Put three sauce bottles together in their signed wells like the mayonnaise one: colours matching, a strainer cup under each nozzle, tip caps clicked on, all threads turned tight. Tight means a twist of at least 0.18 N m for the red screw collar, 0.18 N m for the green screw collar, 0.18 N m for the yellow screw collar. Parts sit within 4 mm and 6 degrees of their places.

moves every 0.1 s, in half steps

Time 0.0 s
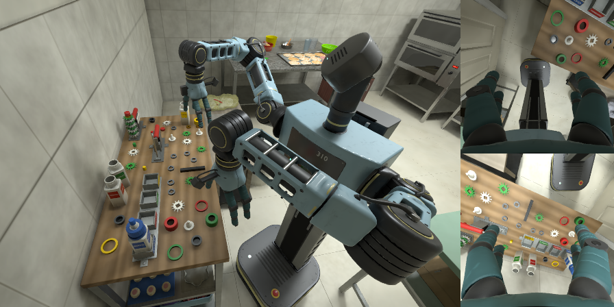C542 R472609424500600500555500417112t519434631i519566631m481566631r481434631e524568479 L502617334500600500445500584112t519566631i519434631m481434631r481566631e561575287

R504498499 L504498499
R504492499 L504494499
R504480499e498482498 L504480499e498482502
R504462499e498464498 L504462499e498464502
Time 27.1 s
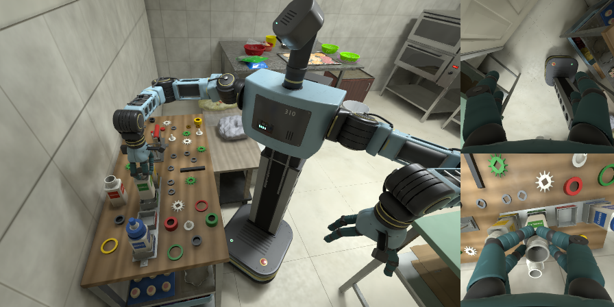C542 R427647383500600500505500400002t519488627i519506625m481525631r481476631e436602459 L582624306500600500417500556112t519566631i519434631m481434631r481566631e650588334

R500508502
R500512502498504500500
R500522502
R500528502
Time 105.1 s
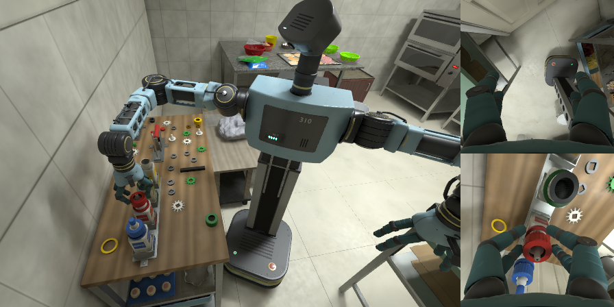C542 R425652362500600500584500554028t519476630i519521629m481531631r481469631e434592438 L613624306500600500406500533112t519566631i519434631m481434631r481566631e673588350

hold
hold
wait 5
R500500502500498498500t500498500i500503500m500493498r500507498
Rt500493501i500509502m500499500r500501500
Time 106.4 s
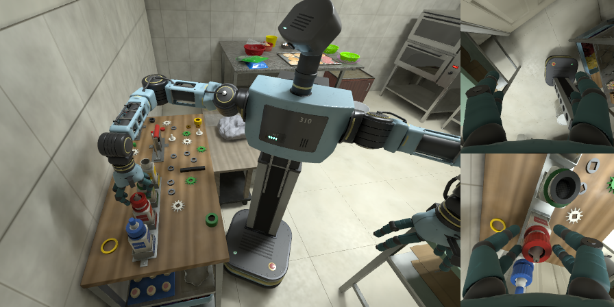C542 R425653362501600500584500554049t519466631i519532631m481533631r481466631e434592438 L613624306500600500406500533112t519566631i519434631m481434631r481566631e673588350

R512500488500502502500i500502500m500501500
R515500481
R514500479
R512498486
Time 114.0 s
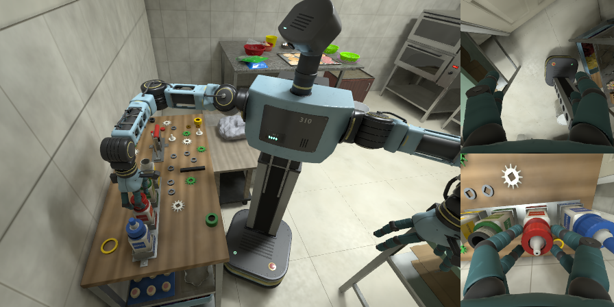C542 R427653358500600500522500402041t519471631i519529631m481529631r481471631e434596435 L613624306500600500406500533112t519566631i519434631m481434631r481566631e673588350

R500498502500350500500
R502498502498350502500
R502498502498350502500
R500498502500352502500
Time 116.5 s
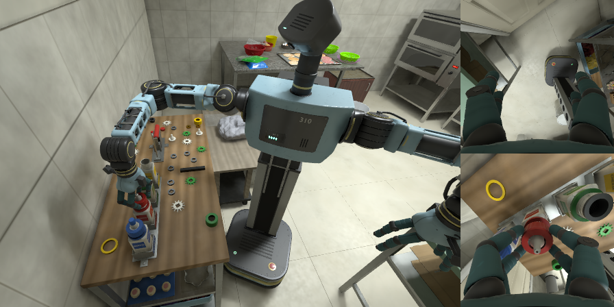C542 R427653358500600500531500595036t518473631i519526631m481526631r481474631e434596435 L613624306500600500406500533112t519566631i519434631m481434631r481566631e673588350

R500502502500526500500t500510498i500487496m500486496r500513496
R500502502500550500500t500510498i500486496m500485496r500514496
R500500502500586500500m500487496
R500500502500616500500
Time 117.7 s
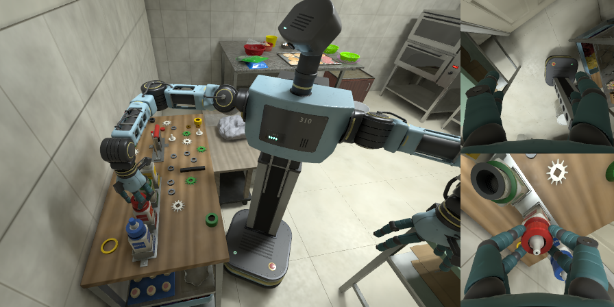C542 R427654358500600500590500457032t519475631i519524630m481524631r481476630e434596435 L613624306500600500406500533112t519566631i519434631m481434631r481566631e673588350

R502500502500648500500
R502500502500650500500
R500500502500650500500
R500500502500650500500e498496500
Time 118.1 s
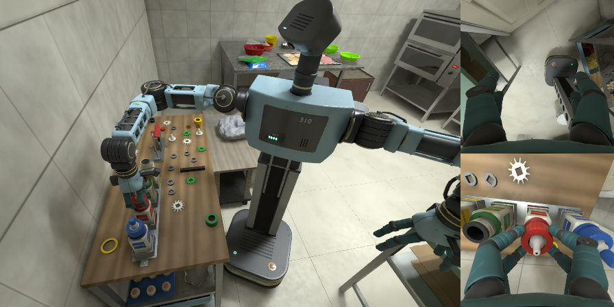C542 R427654358500600500520500402032t519475631i519524630m481523631r481476630e434596435 L613624306500600500406500533112t519566631i519434631m481434631r481566631e673588350

R500500502500648498500
R500500502498648498500
R500500502500648500500
R502500502500648500500
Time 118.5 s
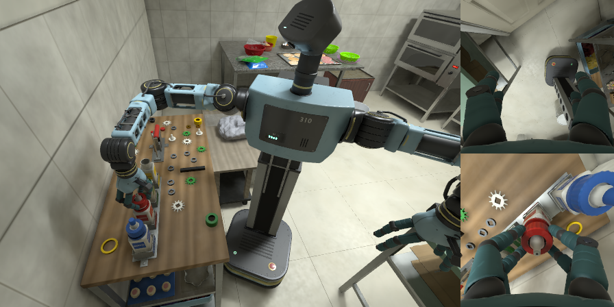C542 R427654358500600500442500418032t519475631i519524630m481523631r481476630e434596435 L613624306500600500406500533112t519566631i519434631m481434631r481566631e673588350

R502500502500648500500
R502500502500648500500
R502500502500650500500
R502500502500650500500
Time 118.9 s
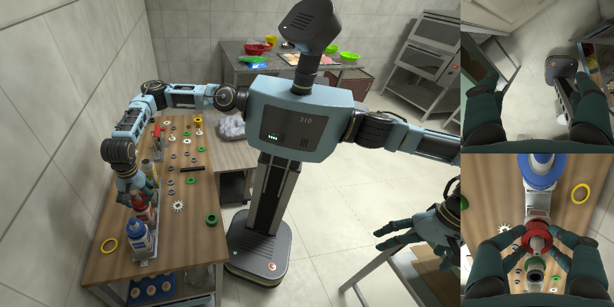C542 R427654358500600500403500476032t519475631i519524630m481524631r481476630e434596434 L613624306500600500406500533112t519566631i519434631m481434631r481566631e673588350

R500500502498650500500
R500500502498648500500
R500500502500648500500
R502500502500644498500
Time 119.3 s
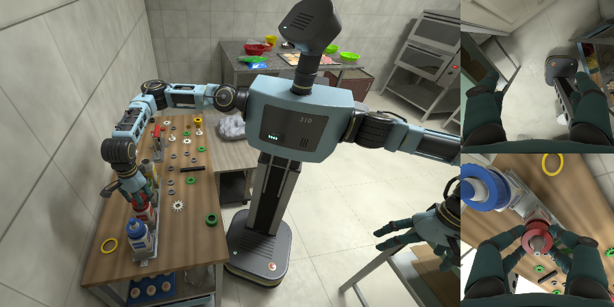C542 R427654358500600500422500563032t519476631i519524630m481523631r481476630e434596435 L613624306500600500406500533112t519566631i519434631m481434631r481566631e673588350

R502500502500626498500
R502500502500600500500
R502500502500564500500
hold
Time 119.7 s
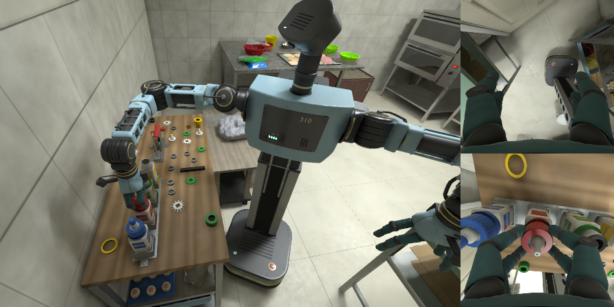C542 R427654358500600500468500595032t519476631i519524630m481523631r481476630e434596435 L613624306500600500406500533112t519566631i519434631m481434631r481566631e673588350

hold
R500500502
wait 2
Rt500504499i500493499m500493499r500506499
R500500502500498500500t499500500i500500499m500501500r500501500
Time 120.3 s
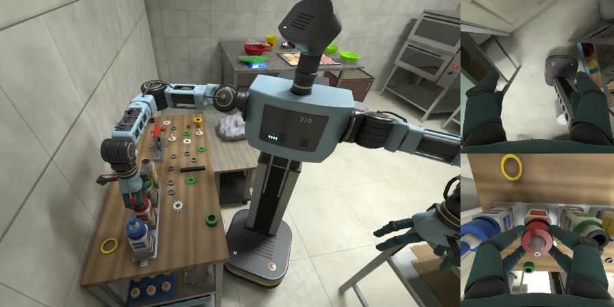C542 R427654358500600500477500597032t519475631i519524630m481524631r481476630e434596435 L613624306500600500406500533112t519566631i519434631m481434631r481566631e673588350

Rt500498500i500502500m500502500r500498500
R502500502500496500500t500497500i500503500m500503500r500497500
R502500502500480500500
R502500502500456500500
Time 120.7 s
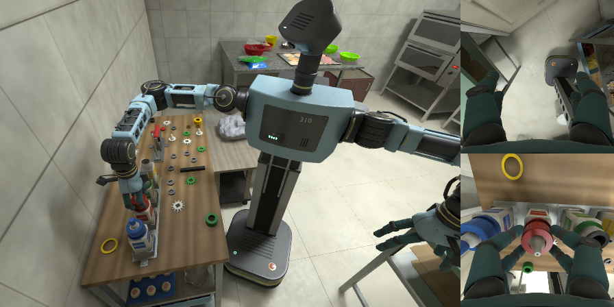C542 R427654358500600500474500597038t519472631i519527631m481527631r481473631e434596435 L613624306500600500406500533112t519566631i519434631m481434631r481566631e673588350

R500498502498420500500
R500498502498392500500
R500498502498372500500
R502498502500362502500
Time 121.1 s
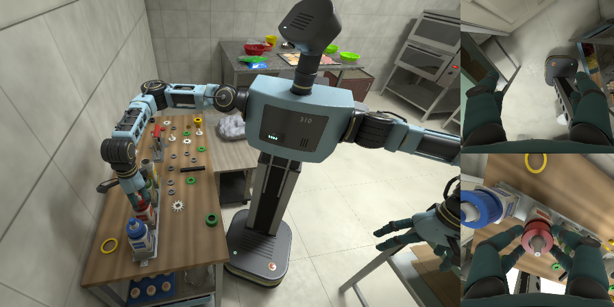C542 R427654358500600499430501572039t519472631i519528631m481527631r481473631e434596435 L613624306500600500406500533112t519566631i519434631m481434631r481566631e673588350

R500498502500360502500
R500498502500358502500m500501500
R500498502500358500500
R500500502500358500500
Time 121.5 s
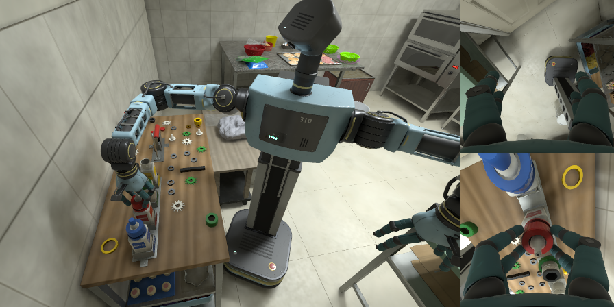C542 R427654358500600500400500502039t519472631i519528631m481527631r481473631e434596435 L613624306500600500406500533112t519566631i519434631m481434631r481566631e673588350

R502500502500358500500m500501500
R502500502500358500500i500501500r500499500
R502498502500358500500t500499500
R500498502500358500500m500501500
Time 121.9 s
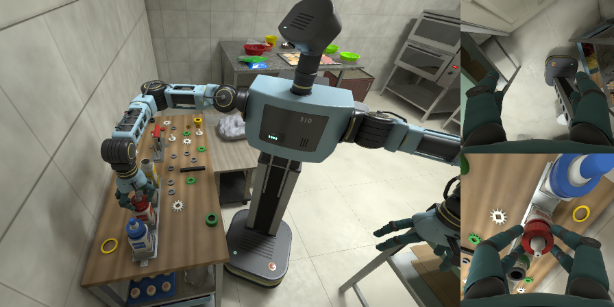C542 R428654358500600500428500431040t519472631i519528631m481528631r481472631e434596435 L613624306500600500406500533112t519566631i519434631m481434631r481566631e673588350

R500498502500358500500
R500498502500358500500
R500498502498358500500
R500498502498360500500r500499500
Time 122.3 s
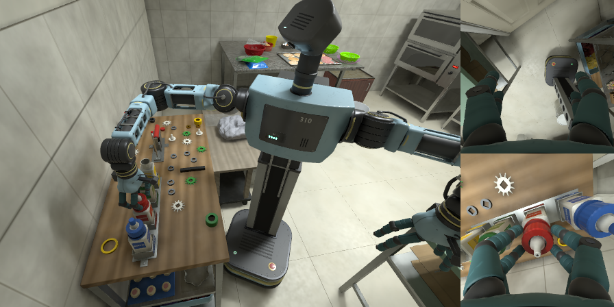C542 R427654358500600500497500400041t519471631i519528631m481529631r481472631e434596435 L613624306500600500406500533112t519566631i519434631m481434631r481566631e673588350

R503498504500360500500
R503500504500358502500
R502500502500358502500
R500500502500358502500
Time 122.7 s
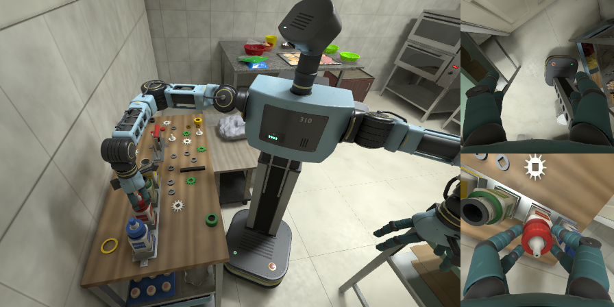C542 R427654358500600500568500427041t519471631i519528631m481529631r481471631e434596435 L613624306500600500406500533112t519566631i519434631m481434631r481566631e673588350

R500498502500358500500
R500498502500358500500
R500498502500358500500
R502498502498358502500
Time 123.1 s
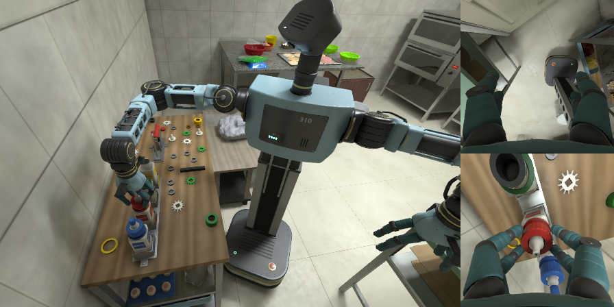C542 R427654358500600500599500487041t519471631i519529631m481529631r481471631e434596435 L613624306500600500406500533112t519566631i519434631m481434631r481566631e673588350

R502498502498358502500
R502498502500358502500
R500498502500358500500
R500500502500362500500
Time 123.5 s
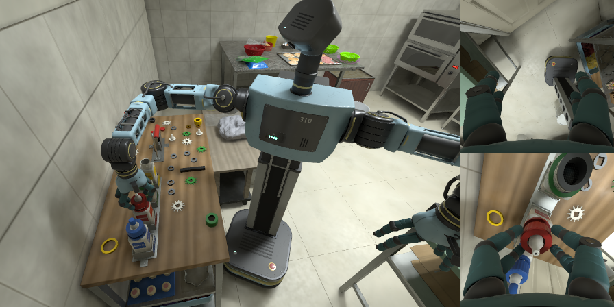C542 R428654358500600500573500568041t519471631i519529631m481529631r481471631e434596435 L613624306500600500406500533112t519566631i519434631m481434631r481566631e673588350

R500500502500380500500
R500500502500406500500
R500498502500440500500
hold
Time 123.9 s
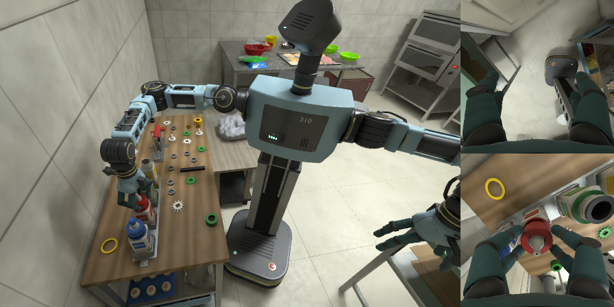C542 R427654358500600500528500596041t519471631i519529631m481529631r481471631e434597435 L613624306500600500406500533112t519566631i519434631m481434631r481566631e673588350

hold
hold
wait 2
Rt500504500i500496500m500495500r500504500
R503500504498502500500
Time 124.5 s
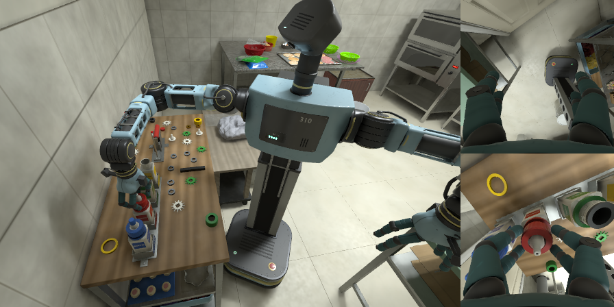C542 R427654358500600500520500598040t519472631i519528631m481528631r481472631e434597434 L613624306500600500406500533112t519566631i519434631m481434631r481566631e673588350

Rt500504500
Rt500499500i500501500m500496500r500504500
R500500502500502500500t500502500i500496500
R500502502500506500500t500506499i500490498m500491498r500509498
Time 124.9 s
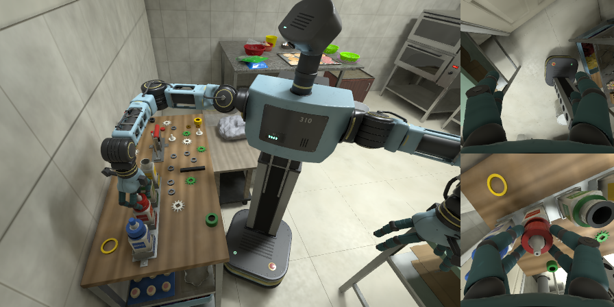C542 R427654358500600499521501598037t519473631i519526631m481525631r481474631e434596435 L613624306500600500406500533112t519566631i519434631m481434631r481566631e673588350

R500502502500524500500t500507499i500489498m500490498r500509498
R500502502500550500500i500491498r500509498
R502500502500586500500t500506498i500490497m500491497r500510497
R500500502500616500500t500507498i500489497m500490497r500511497
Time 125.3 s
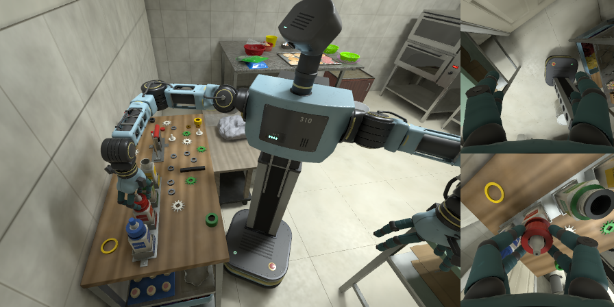C542 R427654358500600499542501591033t519475631i519524631m481523631r481475631e434596435 L613624306500600500406500533112t519566631i519434631m481434631r481566631e673588350

R500500502500634500500t500508497i500487496m500488496r500513496
R500500502500644500500t500509498
R500500502500648498500m500488496
R500500502500648498500
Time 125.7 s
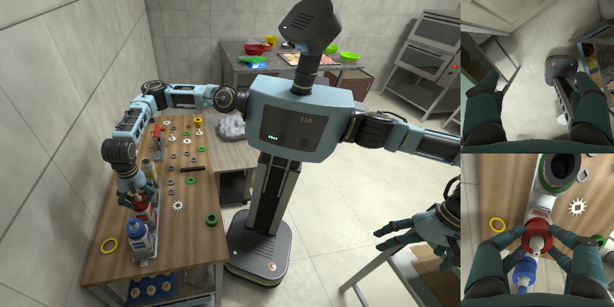C542 R427655358500600499593501537032t519476630i519524631m481523631r481476630e434596435 L613624306500600500406500533112t519566631i519434631m481434631r481566631e673588350

R500500502500648498500
R502500502500648500500
R502500502500650500500
R502500502500650498500
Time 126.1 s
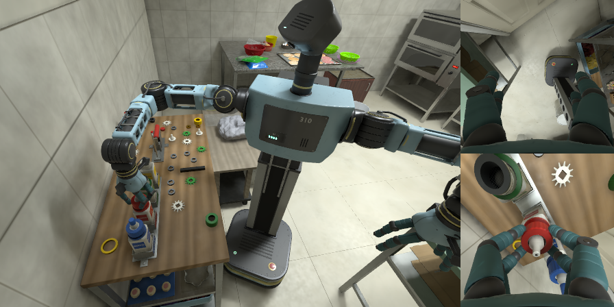C542 R427655358499600499591500457032t519476630i519524631m481523631r481476630e434597435 L613624306500600500406500533112t519566631i519434631m481434631r481566631e673588350

R500500502500648498500
R501500504500648498500
R501500504500648498500
R502500502500648498500
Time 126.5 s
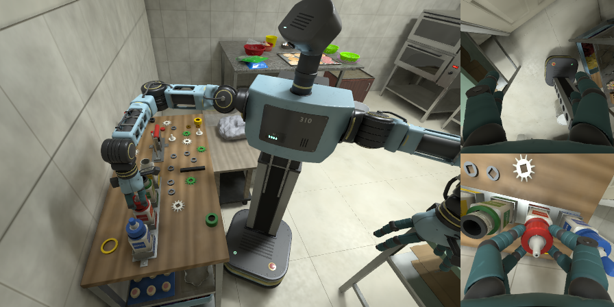C542 R427655358500600500531500405032t519476630i519524631m481523631r481476630e434597435 L613624306500600500406500533112t519566631i519434631m481434631r481566631e673588350

R502500502500648500500e498496498
R502500502500650500500
R500500502500650500500
R500502502500650498500
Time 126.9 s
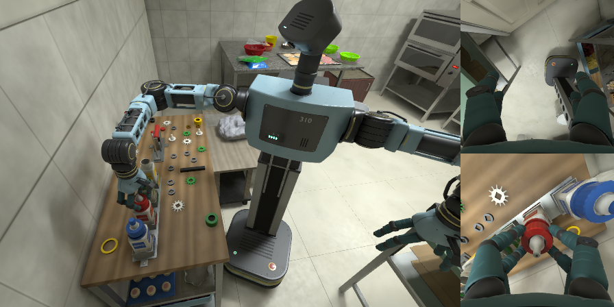C542 R427655358500600500451500413032t519476630i519524631m481523630r481476630e434596435 L613624306500600500406500533112t519566631i519434631m481434631r481566631e673588350

R500500502500648498500
R502500502500648500500
R502500502500648500500
R502500502500648500500
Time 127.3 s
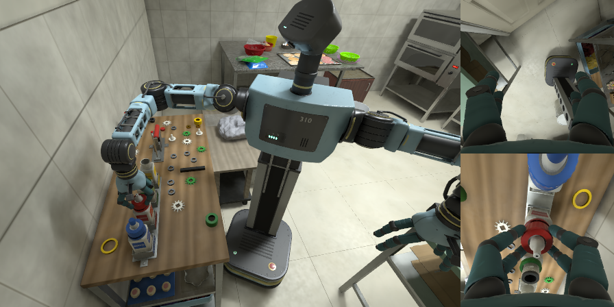C542 R427655358500600500406500466032t519476630i519524631m481523630r481476630e434596435 L613624306500600500406500533112t519566631i519434631m481434631r481566631e673588350

R502500502500648500500
R500500502500650500500
R500500502500650500500
R500500502500646500500
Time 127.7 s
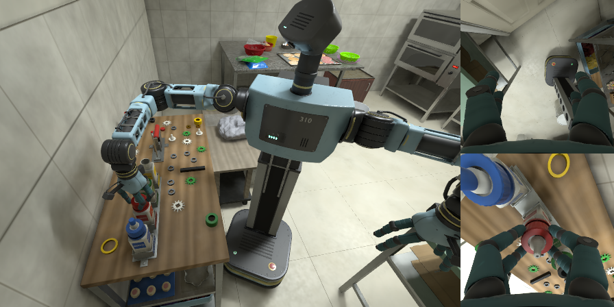C542 R427655358500600500411500545032t519476630i519524631m481523630r481476630e434596435 L613624306500600500406500533112t519566631i519434631m481434631r481566631e673588350

R502500502500626500500
R502500502500600500500t499506498i501489497m501490497r501510497
R502500502500564500500t499507498i501488497m501488497r501511497
Rm501486496
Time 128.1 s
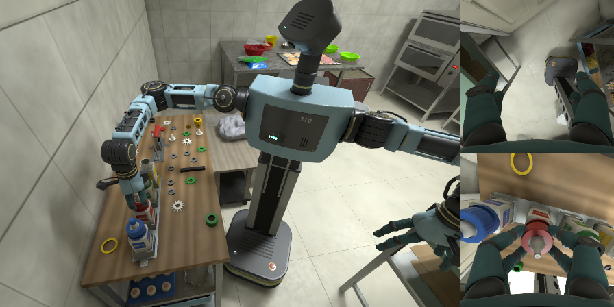C542 R427655358500600500461500592032t518475630i519523630m481524631r481477630e434597435 L613624306500600500406500533112t519566631i519434631m481434631r481566631e673588350

Rt500508498
hold
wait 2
R500500502498506500500t500504499i500494499m500493498r500505499
R500500502498508500500t499500500i500499500m500501500r500501500
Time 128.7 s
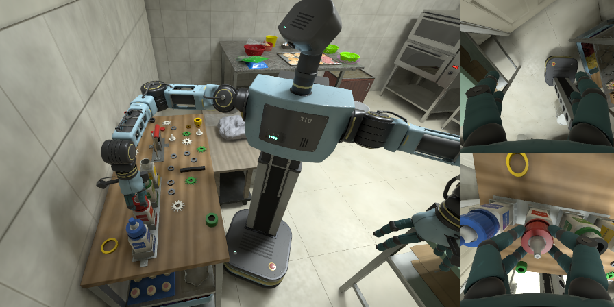C542 R427655358500600500465500594032t518475630i519523630m481524631r481477630e434597435 L613624306500600500406500533112t519566631i519434631m481434631r481566631e673588350

Rt500498500i500502500m500502500r500498500
Rt500496500i500504500m500504500r500496500
Rt500496500i500504500m500504500r500496500
R502498502t500497500i500503500
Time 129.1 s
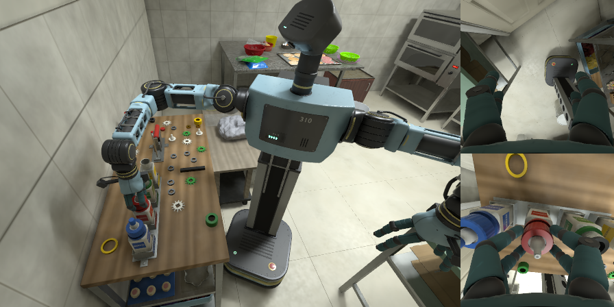C542 R427655358500600499467500595039t518471630i519527631m481528631r481473630e434596435 L613624306500600500406500533112t519566631i519434631m481434631r481566631e673588350

R502488502500500500500r500498500
R502476502500498500500i500503500m500502500r500498500
R500452502t500499500r500497500
R500432502r500497501
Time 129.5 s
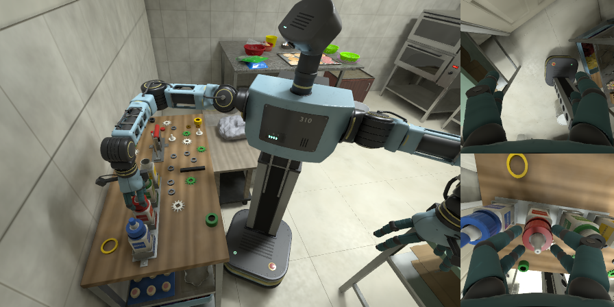C542 R427652358500600499467500594043t518470630i519530631m481530631r481471630e434596435 L613624306500600500406500533112t519566631i519434631m481434631r481566631e673588350

R501414504
R503406504t501499501i500501501
R503412504m500501500
R502426502
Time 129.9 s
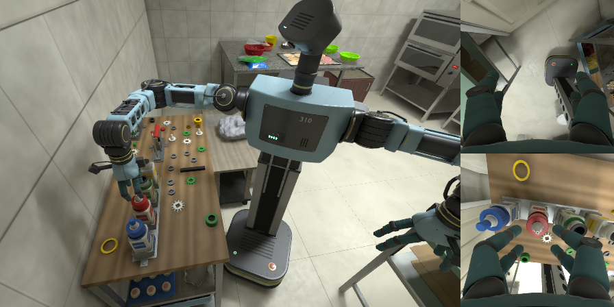C542 R427640358500600499467501594046t518469631i519531631m481530631r481469631e434595434 L613624306500600500406500533112t519566631i519434631m481434631r481566631e673588350

R500446502
R500464502
R500480502
hold
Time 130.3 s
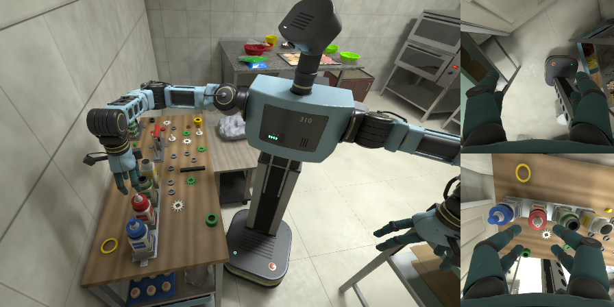C542 R427632358500600499467501594046t519468631i519531631m481531631r481469631e433595433 L613624306500600500406500533112t519566631i519434631m481434631r481566631e673588350

hold
hold
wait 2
R499502496500496498500e497498492
R497506486499492494500e497502484
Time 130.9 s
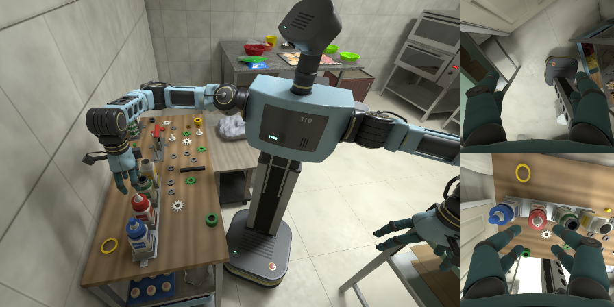C542 R427631358500600500467500594046t519468631i519531631m481531631r481469631e433595432 L613624306500600500406500533112t519566631i519434631m481434631r481566631e673588350

R495508470498484490500e496508468
R494512454496478489500e496510454
R491510441496470491500e495504440
R489504431497466492500e497496429
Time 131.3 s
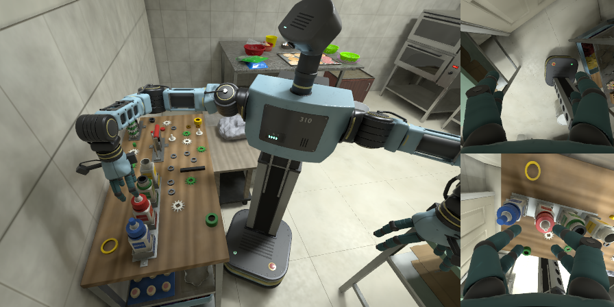C542 R427633353505600499459503591046t519468631i519531631m481531631r481469631e433597426 L613624306500600500406500533112t519566631i519434631m481434631r481566631e673588350

R487492427498462498500e498480423
R481480430499462504500e503470424
R474470438498464511500e506458432 Le500496500
R472464448498470513500e508454442 Le500498500
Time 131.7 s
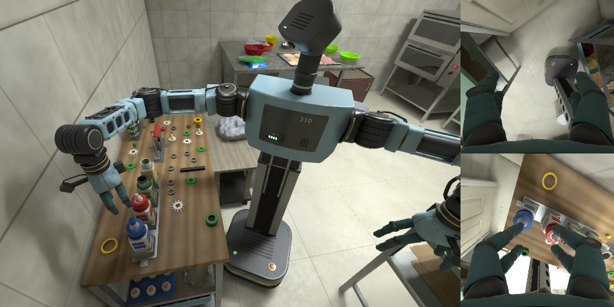C542 R424632341507600500441505581046t519468631i519531631m481531631r481469631e433593414 L613624306500600500406500533112t519566631i519434631m481434631r481566631e673588350

R473462462498478513500e508456454
R477468476500486510500e507470470
R486478488499492508500e505480481
hold
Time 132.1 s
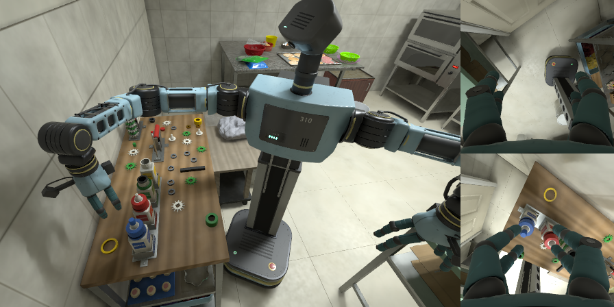C542 R420627335502600500432501573046t519468631i519531631m481531631r481469631e434587408 L613624306500600500406500533112t519566631i519434631m481434631r481566631e673588350

hold
hold
hold
R498508502500484500500t500498500i500502500m500503501r500498500
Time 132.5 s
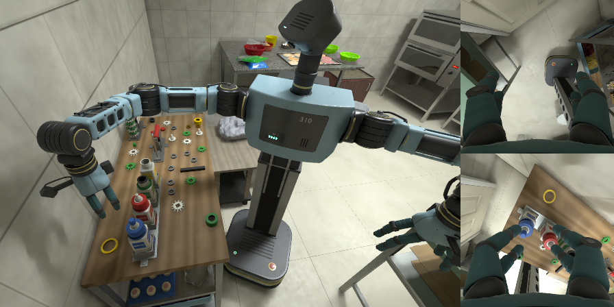C542 R419626335500600500431500572046t519468631i519531631m481531631r481469631e434587408 L613624306500600500406500533112t519566631i519434631m481434631r481566631e673588350

R494518503500470500500
R488528502500458500500m500502500
R486534503500454500500
R484536503498454500500
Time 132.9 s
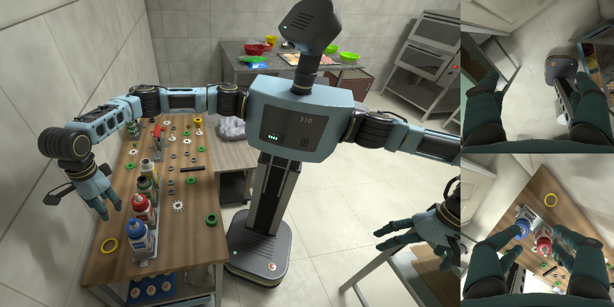C542 R417630335500600500417500555050t519467631i519533631m481533631r481467631e434588408 L613624306500600500406500533112t519566631i519434631m481434631r481566631e673588350

R484536503498454500500
R484538503498454500500
R484536503500452500500
R484538503500452502500
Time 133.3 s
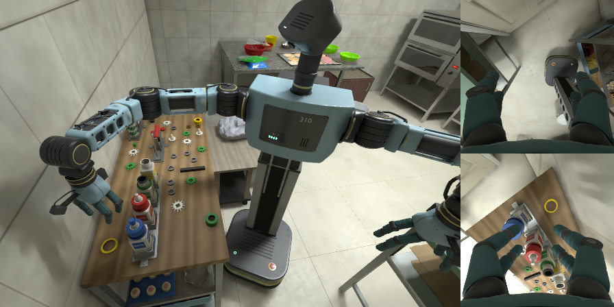C542 R414637335500600500405500532050t519467631i519533631m481533631r481467631e434590409 L613624306500600500406500533112t519566631i519434631m481434631r481566631e673588350

R484536503500452502500
R484538503500452500500
R484538503500452500500
R484538503500452500500
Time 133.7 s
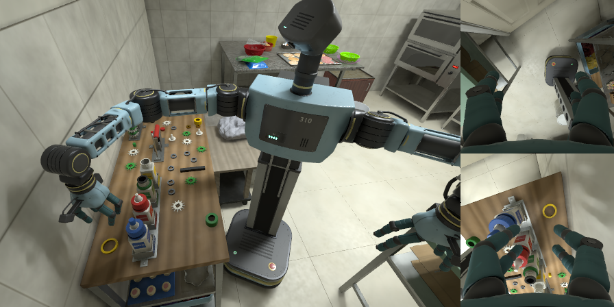C542 R412643335500600500400500506050t519467631i519533631m481533631r481467631e434592408 L613624306500600500406500533112t519566631i519434631m481434631r481566631e673588350

R484538503498454500500
R484536501498454500500
R486536503498454500500
R486536503500452500500e503506493
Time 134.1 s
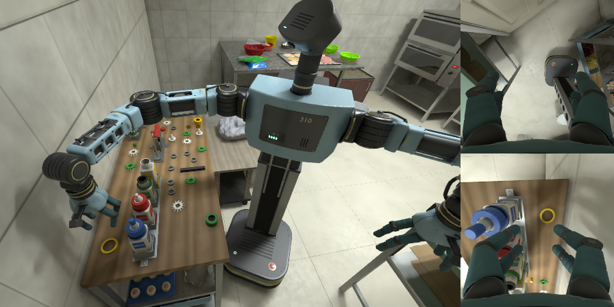C542 R409649335500600500402500480050t519467631i519533631m481533631r481467631e434594408 L613624306500600500406500533112t519566631i519434631m481434631r481566631e673588350

R486538503500452500500e502504489
R484538503500452502500
R484538501500454502500
R484536503500452500500
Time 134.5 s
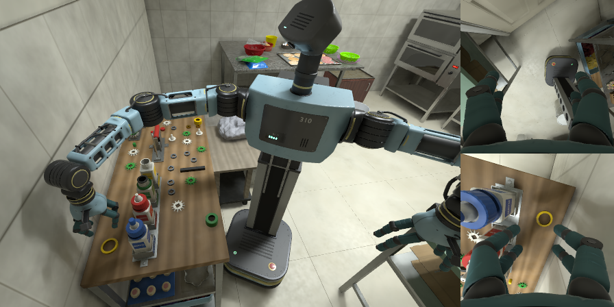C542 R406655335500600500411500455050t519467631i519533631m481533631r481467631e434594406 L613624306500600500406500533112t519566631i519434631m481434631r481566631e673588350

R486538503498452500500
R486538503498452500500
R486538503498454500500
R486538503500454500500
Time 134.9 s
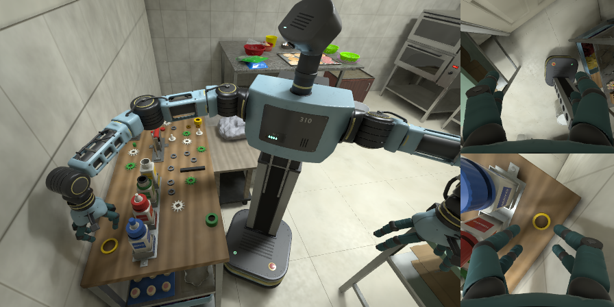C542 R404662335500600500426500433050t519467631i519533631m481533631r481467631e435597405 L613624306500600500406500533112t519566631i519434631m481434631r481566631e673588350

R488538502500454500500
R488538502500452502500
R490538502500452502500
R490540502500454502500
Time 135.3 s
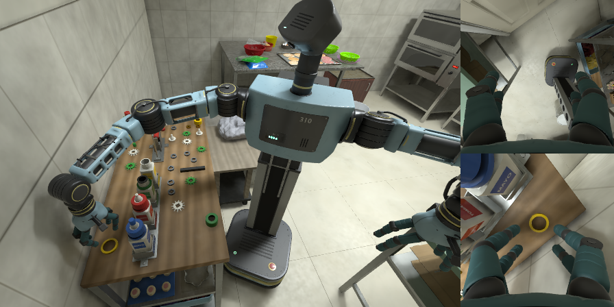C542 R402668335500600500446500416050t519467631i519533631m481533631r481467631e436599403 L613624306500600500406500533112t519566631i519434631m481434631r481566631e673588350

R490540502500460500500
R492548501498472500500
R492552501498484500500
R494548503
